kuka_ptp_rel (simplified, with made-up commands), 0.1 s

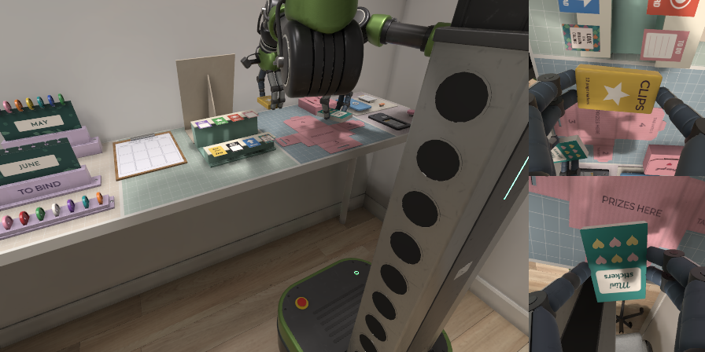R joints -21 -18 114 40 -92 98, 308 -60 904, 0 1 -100, 27 -96 -1, 55, tips 0 -35 145, 12 37 147, -12 37 147. L joints -22 -15 119 -13 -66 -160, 412 110 944, 0 0 -100, 100 -5 0, 79, tips 0 49 145, 12 -47 146, -12 -47 146. Torso joints 754. Base. Camera -307 503 1199, 75 -38 -55, -47 -88 -3

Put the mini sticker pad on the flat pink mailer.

R: PTP_REL {A1 -0.07, A2 0.00, A3 0.01, A4 -0.02, A5 0.04, A6 0.06}
R: GRIP(40.7)
L: PTP_REL {A1 0.05, A2 -0.04, A3 0.04, A4 0.04, A5 0.03, A6 -0.04}
L: GRIP(64.5)
SET_base({forward -0.1, left -18.7, turn_left 0.15})
